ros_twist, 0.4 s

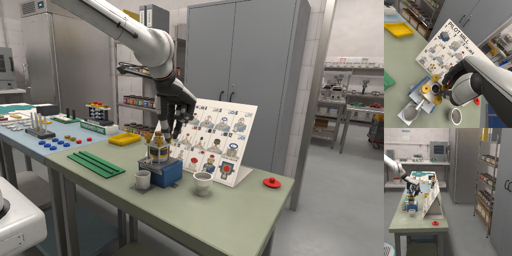R 546 -172 168, 0 0 -100, 98 22 0, 12, tips 19 49 176, 35 84 178, 9 81 177, -14 59 81, -31 59 73. Base. Camera 3 -631 371, 80 55 -25, 57 -82 5

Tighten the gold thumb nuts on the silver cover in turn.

twist: {linear: {x: -0.001, y: 0.000, z: 0.000}, angular: {x: 0.01, y: 0.01, z: 0.36}}
gripper: {position: 0.018}
thumb: {thumb_x: -0.012, thumb_y: -0.058, thumb_z: 0.018}
index: {index_x: 0.005, index_y: 0.034, index_z: 0.010}
middle: {middle_x: 0.000, middle_y: 0.028, middle_z: 0.010}
ring: {ring_x: 0.001, ring_y: -0.001, ring_z: 0.003}
little: {little_x: -0.001, little_y: 0.000, little_z: 0.003}
cmd_vel: {linear: {x: 0.000, y: 0.000}, angular: {z: 0.000}}
